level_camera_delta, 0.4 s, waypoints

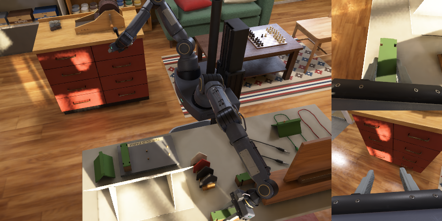R -384 939 1541, -51 64 57, 75 0 66, 56. L 201 1111 485, -67 73 -13, -19 0 98, 36. Base. Camera 1148, -3 70 71, 100 4 0

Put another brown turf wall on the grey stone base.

R500500500 L500493499500500500490 B500500500
